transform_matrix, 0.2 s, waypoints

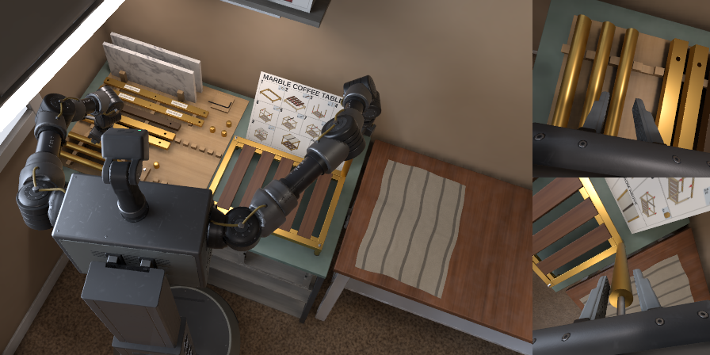R 582 -600 312, 0 0 -100, 87 -49 0, 36. L 604 371 93, 10 42 -90, 97 -24 0, 35. Base. Camera -477 -314 1849, 49 1 -87, 11 -99 5
right matrix: 0.492 0.871 0.000 0.582 0.871 -0.492 0.000 -0.600 0.000 0.000 -1.000 0.312; gripper: 0.036
left matrix: 0.221 0.970 0.103 0.604 0.876 -0.244 0.415 0.371 0.428 -0.001 -0.904 0.093; gripper: 0.035
base: 0.000 0.000 0.000

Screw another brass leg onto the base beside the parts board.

right matrix: 0.124 0.992 -0.006 0.582 0.992 -0.124 -0.006 -0.600 -0.006 -0.006 -1.000 0.313; gripper: 0.017
left matrix: 0.219 0.970 0.106 0.603 0.880 -0.244 0.407 0.371 0.420 0.004 -0.907 0.093
